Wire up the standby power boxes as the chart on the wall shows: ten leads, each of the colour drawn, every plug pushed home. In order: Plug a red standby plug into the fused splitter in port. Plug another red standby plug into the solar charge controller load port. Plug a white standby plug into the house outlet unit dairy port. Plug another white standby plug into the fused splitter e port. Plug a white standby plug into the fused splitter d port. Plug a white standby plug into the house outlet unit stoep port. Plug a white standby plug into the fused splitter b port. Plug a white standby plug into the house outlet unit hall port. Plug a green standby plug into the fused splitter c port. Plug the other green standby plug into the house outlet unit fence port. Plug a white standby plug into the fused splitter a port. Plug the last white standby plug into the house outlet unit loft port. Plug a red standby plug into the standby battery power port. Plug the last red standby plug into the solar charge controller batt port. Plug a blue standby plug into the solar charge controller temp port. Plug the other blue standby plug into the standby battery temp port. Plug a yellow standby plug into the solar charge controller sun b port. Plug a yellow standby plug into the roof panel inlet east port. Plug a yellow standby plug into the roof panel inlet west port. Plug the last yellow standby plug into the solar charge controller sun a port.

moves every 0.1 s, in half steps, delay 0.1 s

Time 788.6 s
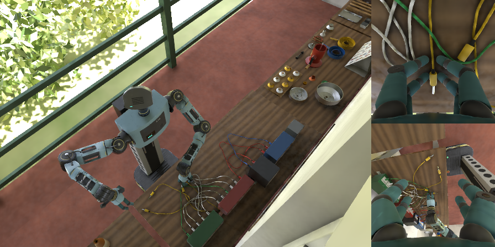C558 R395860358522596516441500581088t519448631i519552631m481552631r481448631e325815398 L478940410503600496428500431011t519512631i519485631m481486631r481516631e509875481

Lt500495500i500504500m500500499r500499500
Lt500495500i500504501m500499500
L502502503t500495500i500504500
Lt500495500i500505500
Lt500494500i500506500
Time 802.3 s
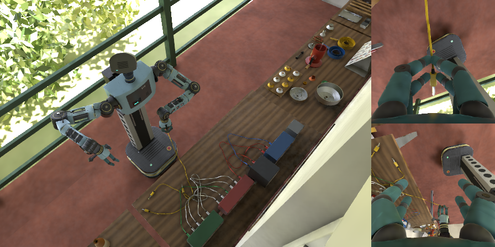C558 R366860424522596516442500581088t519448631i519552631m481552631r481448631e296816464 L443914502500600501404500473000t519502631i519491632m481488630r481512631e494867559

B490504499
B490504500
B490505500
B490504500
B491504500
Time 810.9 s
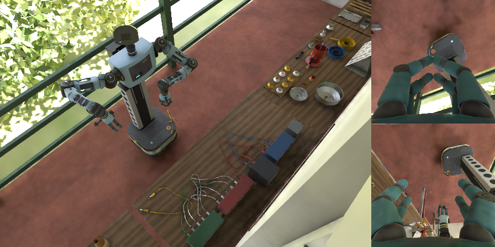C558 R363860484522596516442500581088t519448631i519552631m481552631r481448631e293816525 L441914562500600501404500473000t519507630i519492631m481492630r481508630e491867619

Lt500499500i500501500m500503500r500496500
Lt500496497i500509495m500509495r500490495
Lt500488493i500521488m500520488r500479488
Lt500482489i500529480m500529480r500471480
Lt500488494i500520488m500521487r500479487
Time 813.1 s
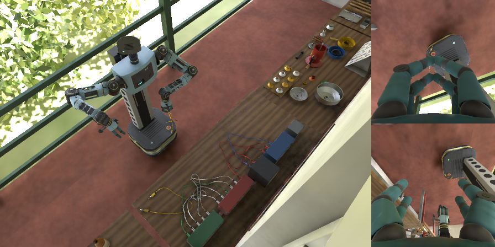C558 R363883484522596516442500581088t519448631i519552631m481552631r481448631e293837525 L441937562500600501404500473000t519507629i519496628m481495628r481506628e490889619

R499552503e501554497 L501554502t500495497i500509494m500510494r500490494e500554500
R501552504e501554497 L501552502t500501501i500499500m500500499r500500499e500552500
R502550503e501552497 L499552503t500503501i500496501m500496501r500503501e500552500
R502550503e502552499 L499550503r500503501e500552500
R499550503e502552499 L499550503i500498501e502552499
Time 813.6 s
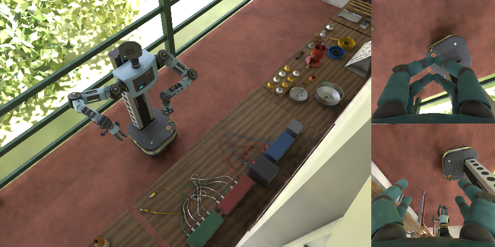C558 R363894484522596516442500581088t519448631i519552631m481552631r481448631e293848525 L441948562500600501404500473000t519509629i519494628m481493628r481507628e490900619

R499552503e500556500 L499554503t499495498i500507497m500508497r500493497e500554500
R499552503e500554500 L501554502t499487494i500519490m500519490r500481490e500554500
R499550503e502554499 L499552503t500482491i500525484m500525484r500474484e500554500
R499552503e502554499 L501552502t500488495i500517490m500518490r500482490e500554500
R499550503e502556499 L499552503t500495498i500508496m500508496r500492496e500554500
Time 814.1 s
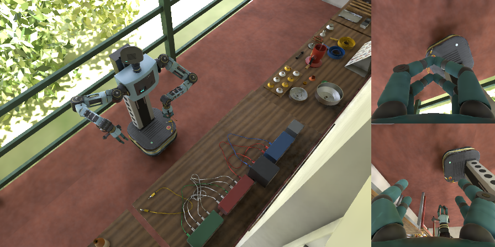C558 R363905484522596516442500581088t519448631i519552631m481552631r481448631e293858525 L441959562500600501404500473000t518507628i519496627m481495627r481505628e490911619

R499552503e502556499 L499554503t500502501i500498501m500499501r500502501e500554500
R499552503e502556499 L499554503t500503501i500497501m500497501r500503501e500554500
R499554503e502554499 L501552502e500554500
R499552503e502554499 L501552502e500554500
R501552502e502554499 L501552502t500494498i500509496m500509496r500491496e499554498
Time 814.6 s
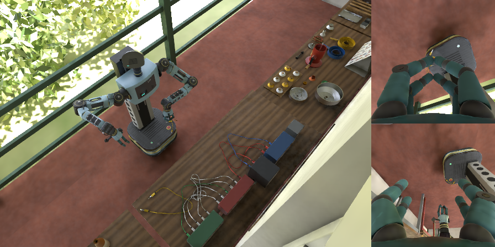C558 R363916484522596516442500581088t519448631i519552631m481552631r481448631e293870525 L441970562500600501404500473000t519509629i519493629m481492629r481508629e491922619

R501554502e502556499 L499554503t500486493i500520489m500520489r500480489e499554498
R499554503e502556499 L499554503t500482491i500525484m500525484r500475484e499554498
R499554503e500556500 L498554501t500487493i500519488m500520488r500480488e499554498
R499550503e500554500 L498552501t500494497i500510495m500510495r500489495e499554498
R499546503e502554499 L499548503t500501501i500501500m500501500r500499500e501552497
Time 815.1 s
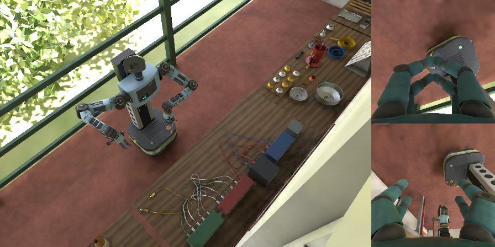C558 R363927484522596516442500581088t519448631i519552631m481552631r481448631e293881525 L441981562500600501404500473000t519507628i519496628m481495628r481505628e491933619

R499538503e501554497 L501540502t500503501i500497501m500497501r500503501e502550496
R499528503e501542497 L501528502i500497501e501538497
R499516503e501526497 L501518502r500501500e501524497
R501508502 Lt500492497i500510495m500511495r500489495
Lt500484492i500522487m500522487r500478487
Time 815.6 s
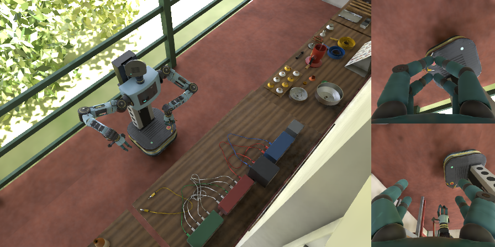C558 R363934484522596516442500581088t519448631i519552631m481552631r481448631e293890525 L441988562500600501404500473000t519510629i519493629m481492629r481508629e491942619

Lt500483491i500525484m500525484r500475484
R499500503 Lt500490495i500516491m500516491r500484491
Lt500496499i500506497m500506497r500493497
Lt500503501i500497501m500497501r500502501
Li500497501r500502501
hold
Lt500496498i500506497m500505497r500495497
Lt500487494i500518490m500517490r500483490
Lt500482490i500525483m500525483r500475483
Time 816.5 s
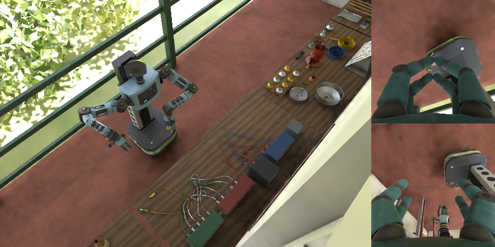C558 R363935484522596516442500581088t519448631i519552631m481552631r481448631e293891525 L441989562500600501404500473000t519509629i519494628m481493628r481507629e491942619

Lt500488494i500518490m500518490r500482490
Lt500495498i500508496m500508497r500492496
Lt500502501i500498501m500498501r500502501
Lt500503501i500497501m500497501r500503501
L501504504500502500500t500502501i500497501m500497501r500503501
L503518512500506500500t500505501i500493502m500493502r500506502
L507538524500516500500t500511501i500487502m500487502r500512502
L509560535498542501500t500513501i500484502m500485502r500515502
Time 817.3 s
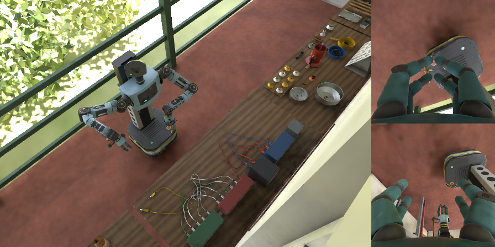C558 R363935484522596516442500581088t519448631i519552631m481552631r481448631e293891525 L441990563500600501403500475006t519512630i519490629m481489629r481511630e491942620

L513572544498568501500r500511501
L515574543497592499500i500494501m500495501
L513570542497604499500t500501500i500498500r500501500e515484533
L511564538498612501500t500499500
L512560535498614501500i500501500m500501500r500499500
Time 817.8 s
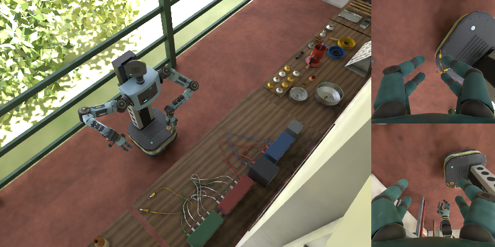C558 R363935484522596516442500581088t519448631i519552631m481552631r481448631e293891525 L444999571500600500404500528030t519523631i519477631m481477631r481523631e493942628

L512558535498616501500r500499500
L510558537498616501500t500499500r500499500
L507556536498616501500m500501500r500499500e510482508
L505556535499616503500m500501500e510482501
L502556535499616503500t500499500i500501500m500502500r500499500e507486496
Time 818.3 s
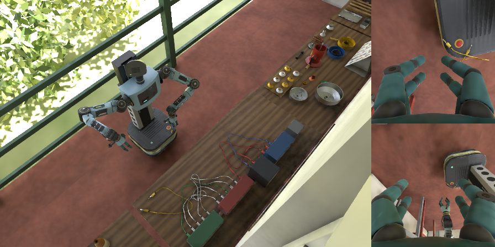C558 R363935484522596516442500581088t519448631i519552631m481552631r481448631e293890525 L445999578499600499455500589027t519522631i519478631m481478631r481522631e495939632

L498556537501616502500m500501500e504490492
L495556539501616502500e503492486
L492556539501616502500e501494480
L490556538501616502500e498496475
L487554538501614502500e496498469
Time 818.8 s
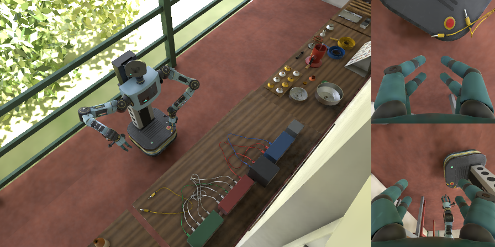C558 R363935484522596516442500581088t519448631i519552631m481552631r481448631e293890525 L445999585498600501534500594026t519521631i519479631m481479631r481521631e496937630

L485554539501614502500e490510478
L484552540501616502500e486524493
L481552539501616502500e482536505
L477558542503616501500e475548517
L477572544503612501500e467558520
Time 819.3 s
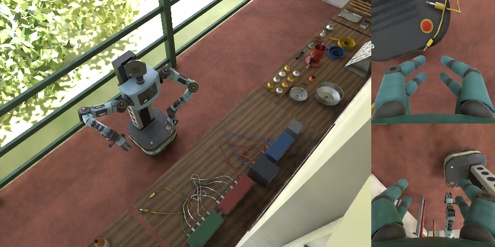C558 R363935484522596516442500581088t519448631i519552631m481552631r481448631e293890525 L442999593498600504592500539026t519521631i519479631m481479631r481521631e494940626

L476586547503602501500e462562518
L479590543500574500500e457562522
L483584533500544500500e459554518
L490568521e466542513
L493550512e475528505
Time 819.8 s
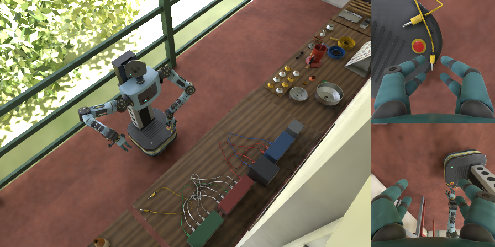C558 R363935484522596516442500581088t519448631i519552631m481552631r481448631e293890525 L437999600501600506599500484026t519521631i519479631m481479631r481521631e487952630

L499528506
hold
L501504502
hold
hold
hold
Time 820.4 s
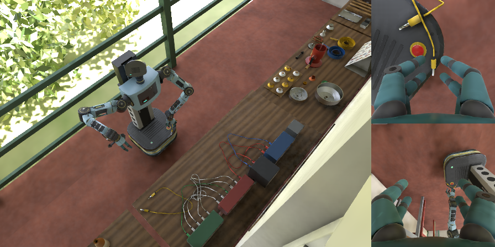C558 R363935484522596516442500581088t519448631i519552631m481552631r481448631e293890525 L437999601501600505599500483026t519521631i519479631m481479631r481521631e483955631

hold
L500500500
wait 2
L498502518
L492502539500498500500
L487504567498490501500
L481504587497482499500
L477504605496472501500
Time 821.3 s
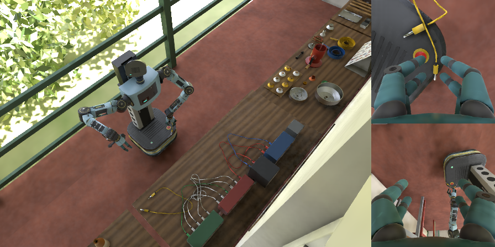C558 R363935484522596516442500581088t519448631i519552631m481552631r481448631e293890525 L436999608501600505599500486026t519521631i519479631m481479631r481521631e484956634

L473506617496466501500
L473506624494462499500
L471504625494462499500
L472504627494462499500
L473504624494464499500
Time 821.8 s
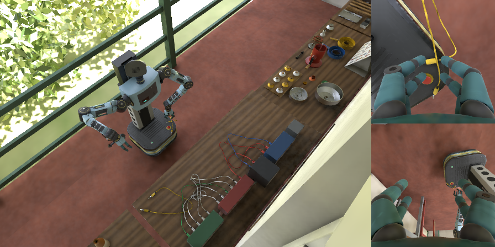C558 R363935485522596516442500581088t519448631i519552631m481552631r481448631e293890525 L430999631500600502600500510026t519521631i519479631m481479631r481521631e482956652

L475504610496472501500
L479504591
L485502568498492501500
L489502548e488494532
L494500531
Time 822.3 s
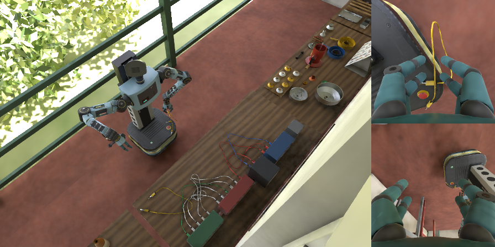C558 R363935485522596516442500581088t519448631i519552631m481552631r481448631e293890525 L426999651500600500597500525026t519521631i519479631m481479631r481521631e478954666

hold
hold
hold
hold
L502504513499510498500t500499500m500501500r500499500
L502508528499522498500t500495499i500509498m500509498r500491498
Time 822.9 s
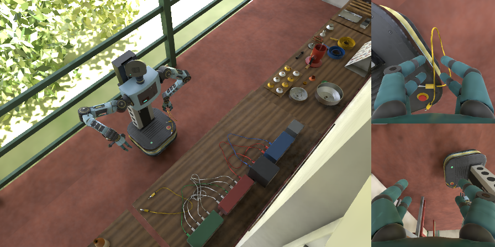C558 R363935485522596516442500581088t519448631i519552631m481552631r481448631e293891525 L426999654500600500597500525026t519521631i519479631m481479631r481521631e477954668

L501510538494542499500t500497500i500503500m500503500r500497500e493496512
L503512541493562500500t500493498i500512496m500511496r500489496e494494516
L503512544491580501500t500501501i500499501m500499501r500501501e491492523
L502512547491590501500t500502501i500497501r500503501e493490522
L504512548489596502500m500495502e494490523
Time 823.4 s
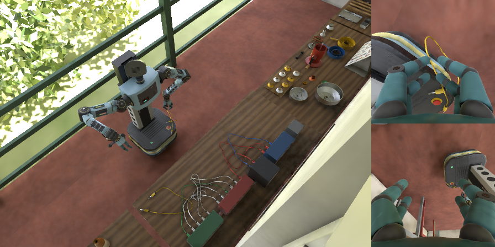C558 R363935485522596516442500581088t519448631i519552631m481552631r481448631e293890525 L426999661499600496599500488014t519516630i519486630m481486630r481514630e476953671

L505512550491598504500e497490517
L504514548491598504500e497492517
L502518547492594506500e497498507
L502528539494578506500e491506501
L503536529496560505500e484514498
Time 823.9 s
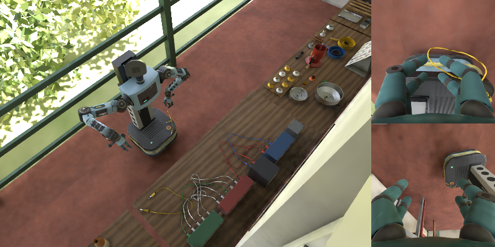C558 R363935485522596516442500581088t519448631i519552631m481552631r481448631e293891525 L426999670492599492569500428020t519518631i519482631m481482631r481518631e475952674

L501536519498536504500
L499530510
L501518504
hold
hold
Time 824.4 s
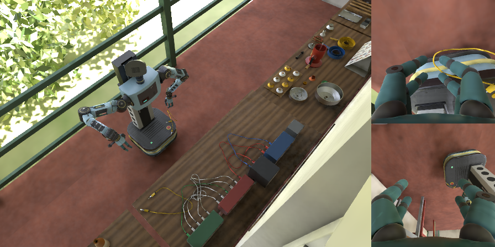C558 R363935485522596516442500581088t519448631i519552631m481552631r481448631e293891525 L426999674488599492553500415020t519518631i519482631m481482631r481518631e472955674

hold
hold
L504488502499498503500
L506474506496498508500
L509464506486494519500
L509462506478490529500
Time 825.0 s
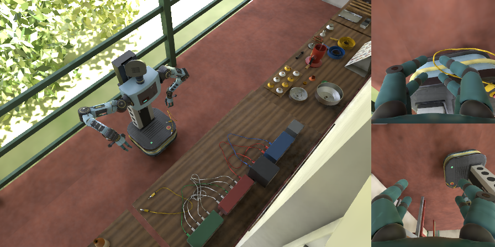C558 R363935485522596516442500581088t519448631i519552631m481552631r481448631e293891525 L427999674486599491554500416020t519518631i519482631m481482631r481518631e472953674

L511464509475490534500e509458535
L510468515476490536500e515474512
L508470516476490536500
L506468516472488541500
L504464514468486546500e506516477
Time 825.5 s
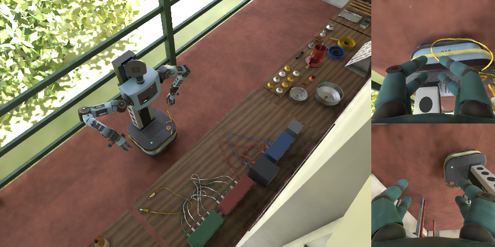C558 R363935485522596516442500581088t519448631i519552631m481552631r481448631e293891525 L429999675469592475559498420020t519518631i519482631m481482631r481518631e475946679

L504462514466486549500e491526482
L503460512465486548500
L503460512467488541500
L504460509475490531500
L504464507485494520500
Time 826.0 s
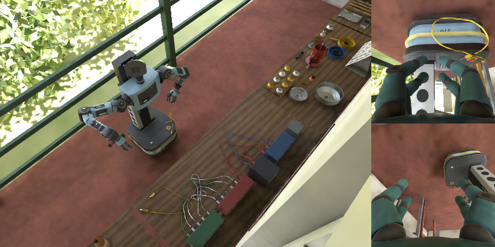C558 R363935485522596516442500581088t519448631i519552631m481552631r481448631e293891525 L430999677446568450568500427020t519518631i519482631m481482631r481518631e474951676

L505472504
hold
hold
hold
hold
hold
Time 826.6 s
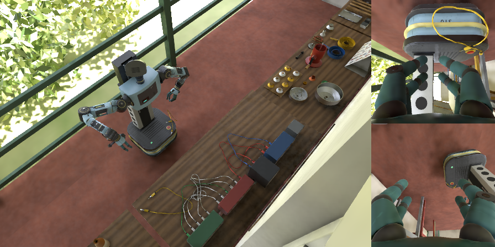C558 R363935485522596516442500581088t519448631i519552631m481552631r481448631e293891525 L431999678443562446569500428020t519518631i519482631m481482631r481518631e474951676

R500504500 L498504501
R500516500e500516500 L498516501e497518499
R500530500e500532500 L500530500e500532500
R500546500e500546500 L500546500e499548498
R500560500e500550500 L500560500e491560497
R500560500e500552500 L500560500e491562497
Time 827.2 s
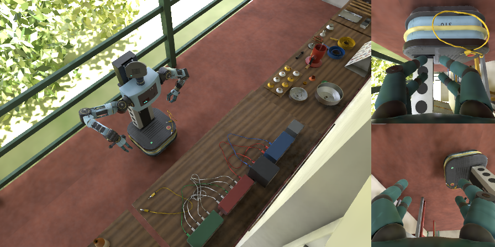C558 R363940485522596515442500581088t519448631i519552631m481552631r481448631e293894525 L431999678443562446569500428020t519518631i519482631m481482631r481518631e473955676

R500556500e500550500 L499558498e492558498
R501550502e500548500 L500552500e498552501
R501550502e500550500 L500552500e500552500
R500550500e500552500 L500550500e503550501
R500550500e500552500 L500550500e501552502
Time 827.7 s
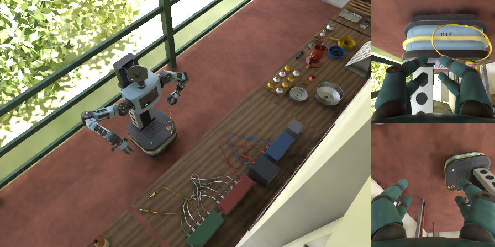C558 R363951485522596516442500581088t519448631i519552631m481552631r481448631e293905525 L431999678443562446569500428020t519518631i519482631m481482631r481518631e472967675

R500550500e500552500 L500548500e501550502
R500550500e500550500 L500550500e498552501
R498548501e500550500 L500548500e501550502
R498550501e500550500 L500550500e500552500
R500548500e500550500 L500548500e501550502
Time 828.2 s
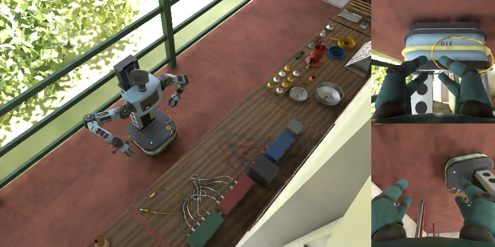C558 R363962485522596516442500581088t519448631i519552631m481552631r481448631e293915525 L430999678443562446569500428020t519518631i519482631m481482631r481518631e472977675

R500548500e500550500 L500550500e500550500
R500548500e500550500 L500548500e501550502
R500544500e500550500 L500546500e504546502
R500536500e502548499 L500536500e513536505
Re502534499
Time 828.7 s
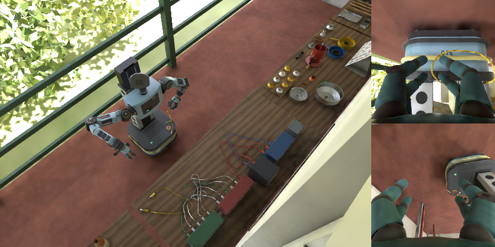C558 R363971485522596515442500581088t519448631i519552631m481552631r481448631e293925525 L430999678443562446569500428020t519518631i519482631m481482631r481518631e472987676

hold
hold
hold
hold
L490510492
L483520485498500501500
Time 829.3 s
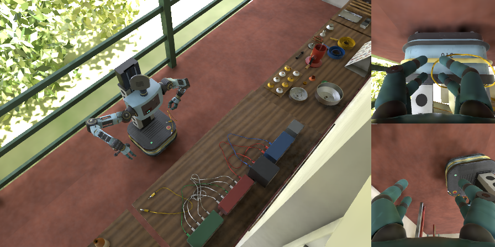C558 R363973485522596516442500581088t519448631i519552631m481552631r481448631e293929525 L430999678443562446569500428020t519518631i519482631m481482631r481518631e474989676

L476528478
L473530475
L473530475
L474528476
L482520483499500498500
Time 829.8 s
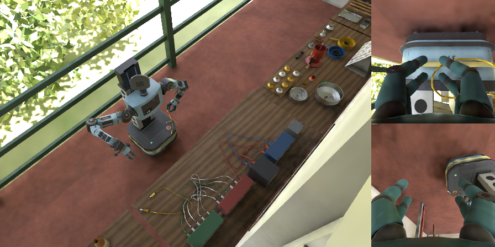C558 R363973485522596516442500581088t519448631i519552631m481552631r481448631e293929525 L426999673443561445569500428020t519518631i519482631m481482631r481518631e470994674

hold
hold
L499502498
hold
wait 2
Lt500495500i500505500m500505500r500496500
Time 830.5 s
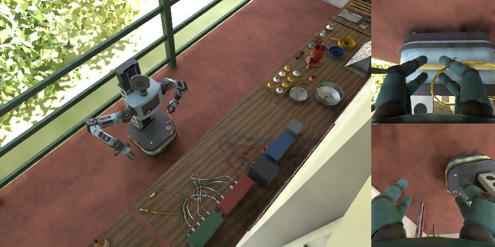C558 R363973485522596516442500581088t519448631i519552631m481552631r481448631e293929525 L424999671443561445569499428020t519518631i519482631m481482631r481518631e468996673

hold
Lt500495500i500505500m500505500r500496500
Lt500495500i500505500m500505500r500496500
Lt500495500i500505500m500505500r500496500
Lt500495500i500505500m500505500r500496500
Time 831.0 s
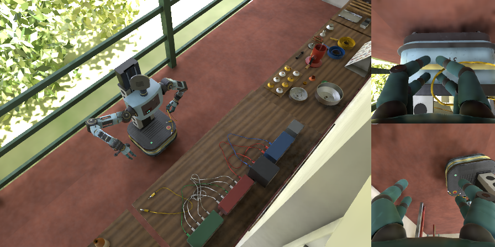C558 R363973485522596516442500581088t519448631i519552631m481552631r481448631e293929525 L424999671443561445569499428006t519511631i519489631m481488631r481513631e468996673

Lt500495500i500505500m500505500r500496500
Lt500495500i500505500m500505500r500496500
Lm500504500r500496500
Lr500496501
Lt500496498i500505498m500504498r500497499
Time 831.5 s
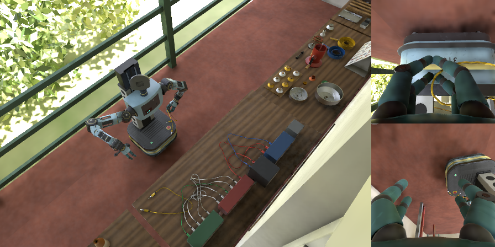C558 R363973485522596516442500581088t519448631i519552631m481552631r481448631e293929525 L424999671443561445569499428000t519506632i519493632m481494632r481508631e468996673

Lt500495498i500507497m500506497r500495498
hold
Li500508497m500506497
Li500507497m500506498r500495498
hold
Lt500496498i500506497m500505498r500496498
Lt500497498
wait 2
R501498502 L500498500
R501488502e500488500 L500488500e499490498
R500476500e500474500 L500476500e499476498
R500460500e500460500 L500460500e499462498
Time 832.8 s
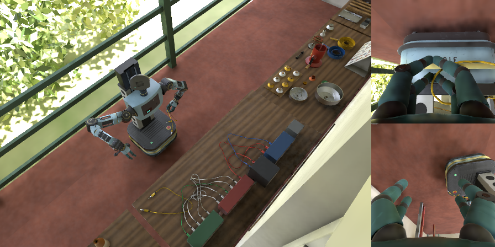C558 R363972485522596516442500581088t519448631i519552631m481552631r481448631e293929525 L424999671443561445569499428000t519506631i519493631m481495631r481508631e468996673

R500448500e500452500 L500448500e503448501
R500434500e501448497 L500434500t500489494i500516491m500516491r500485492e512434504
R500436500e500444500 L500436500t500482490i500527483m500526483r500474484e509436503
R500440500e500446500 L500440500t500479487i500531479m500530479r500470480e506440501
R498444501e500446500 L500444500t500479488r500471481e500446500
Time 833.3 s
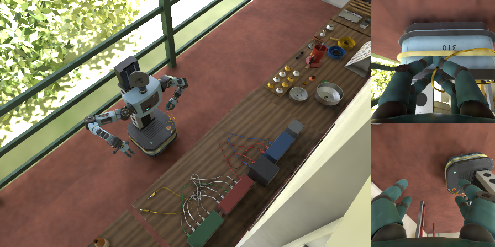C558 R363961485522596515442500581088t519448631i519552631m481552631r481448631e293920524 L424999671443562445569499428000t519504630i519494631m481496630r481507630e470985673

R498444501e500446500 L500444500e500444500
R500444500e500444500 L500444500e500444500
R501446502e500444500 L500446500e497446499
R501444502e500444500 L500444500e500444500
R500444500e500444500 L500444500e500444500
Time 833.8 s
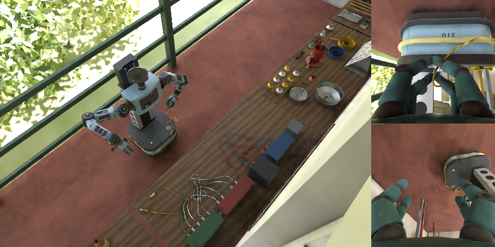C558 R363950485522596516442500581088t519448631i519552631m481552631r481448631e293909524 L424999671443561445569499428000t519504630i519494631m481497630r481507630e470974674

R500444500e500444500 L500446500e500446500
R500446500e500446500 L500446500e500446500
R500448500e500446500 L500446500e499448498
R500446500e500446500 L500446500e499446498
R500448500e500444500 L500448500e497448499
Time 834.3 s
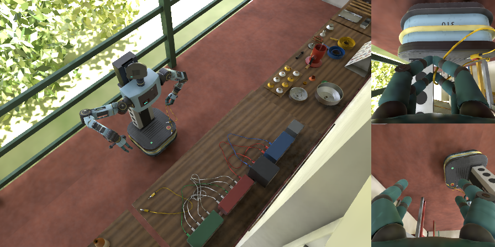C558 R363940485522596515442500581088t519448631i519552631m481552631r481448631e293897524 L424999671443561445569499428000t519504630i519494631m481497630r481507630e470963674

R500454500e498446501 L500454500e491454497
R498466501e499452503 L500466500e485464496
R498480501 L500480500
R500490500
hold
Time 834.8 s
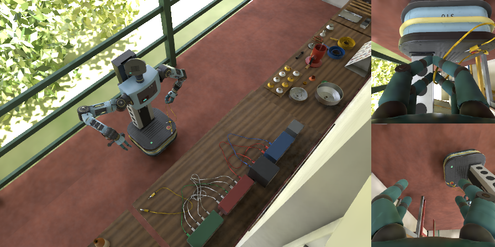C558 R363931485522596516442500581088t519448631i519552631m481552631r481448631e293887525 L424999671443561445569499428000t519504630i519494631m481497630r481507630e468954673

hold
hold
hold
L504490492
L512480482502500499500
L520466469506498494500
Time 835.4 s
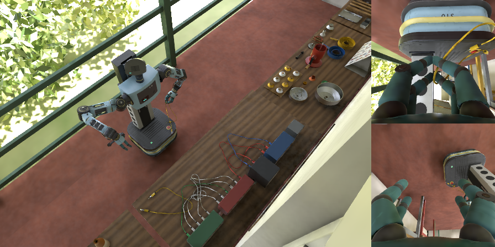C558 R363931485522596516442500581088t519448631i519552631m481552631r481448631e293887525 L424999671443561445569499428000t519504630i519494631m481497630r481507630e468954673

L527454458512496489500
L532444447520494479500
L535438438528490474500
L537438429532488469500
L536442428534488468500
